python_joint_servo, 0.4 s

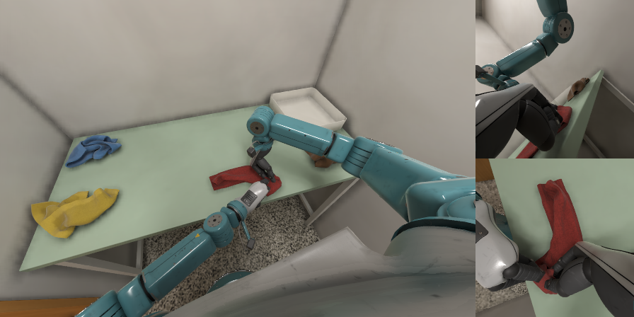R joints 51 38 -56 94 60 -106 20, 386 -253 832, -70 -32 -64, 59 26 -77, 1, tips 14 36 124, 20 52 126, 4 52 125. L joints 28 3 -74 83 -40 -9 62, 359 -227 818, 32 -63 -71, -31 63 -71, 0, tips 21 -44 80, 17 -48 125, 6 -44 75. Torso joints 308. Base. Head -22 52. Camera 138 -28 1356, 57 -23 -79, -38 -93 0
right.servo_j([0.888, 0.671, -0.972, 1.646, 1.049, -1.847, 0.356])
right.gripper.move(0.001)
right.move_thumb(0.014, 0.036, 0.124)
right.move_index(0.020, 0.052, 0.126)
right.move_middle(0.004, 0.052, 0.125)
left.servo_j([0.489, 0.048, -1.289, 1.442, -0.705, -0.154, 1.080])
left.gripper.move(0.000)
left.move_thumb(0.021, -0.044, 0.080)
left.move_index(0.017, -0.048, 0.125)
left.move_middle(0.006, -0.044, 0.075)
torso.move(0.308)
base.move(0.000, 0.000, 0.000)
head.move(-0.385, 0.908)

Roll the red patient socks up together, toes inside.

right.gripper.move(0.019)
right.move_thumb(0.015, 0.029, 0.124)
right.move_index(0.021, 0.064, 0.125)
right.move_middle(0.004, 0.064, 0.125)
left.servo_j([0.489, 0.047, -1.289, 1.441, -0.705, -0.154, 1.080])
head.move(-0.382, 0.908)
